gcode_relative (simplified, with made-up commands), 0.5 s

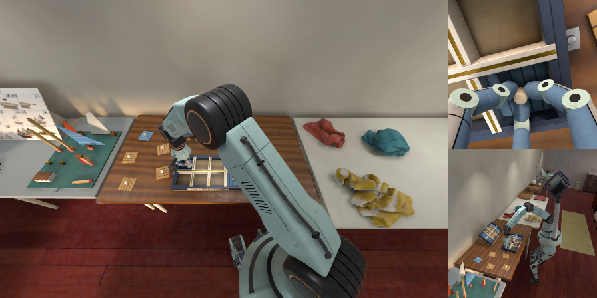R 469 292 31, -3 -2 -100, 85 52 -4, 9, tips 0 -14 146, 11 5 145, -10 5 145. Base. Camera 42 192 713, 56 -14 -82, -24 -97 0

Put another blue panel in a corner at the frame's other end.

G91 G1 X-0.1 Y0.0 Z2.6 A0.0 B0.0 C0.0 S21.8
M100 (thumb) 0.0 -16.0 5.2
M100 (index) 14.3 10.9 5.8
M100 (middle) -14.1 11.4 5.7
